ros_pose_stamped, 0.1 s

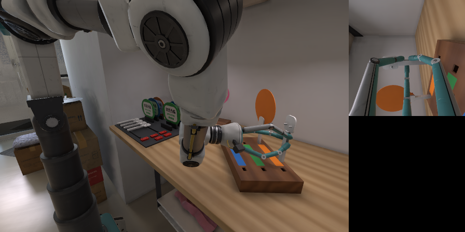R 532 -596 971, 72 -69 -10, 28 42 -86, 18, tips 0 -15 199, 12 5 199, -15 9 200. Base. Camera -16 -716 1209, 61 73 -31, 75 -66 -4
pose: {position: {x: 0.5315, y: -0.5964, z: 0.9713}, orientation: {x: -0.103, y: 0.735, z: -0.527, w: 0.414}}
gripper: {position: 0.0178}
thumb: {thumb_x: 0.0000, thumb_y: -0.0151, thumb_z: 0.1988}
index: {index_x: 0.0121, index_y: 0.0049, index_z: 0.1986}
middle: {middle_x: -0.0153, middle_y: 0.0091, middle_z: 0.1995}
base: {forward: 0.0000, left: 0.0000, turn_left: 0.000}

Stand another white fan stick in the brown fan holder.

pose: {position: {x: 0.5321, y: -0.6050, z: 0.9631}, orientation: {x: -0.095, y: 0.730, z: -0.531, w: 0.420}}
gripper: {position: 0.0034}
thumb: {thumb_x: 0.0000, thumb_y: -0.0161, thumb_z: 0.1988}
index: {index_x: 0.0111, index_y: 0.0069, index_z: 0.1986}
middle: {middle_x: -0.0104, middle_y: 0.0062, middle_z: 0.1985}
base: {forward: 0.0001, left: -0.0002, turn_left: 0.000}
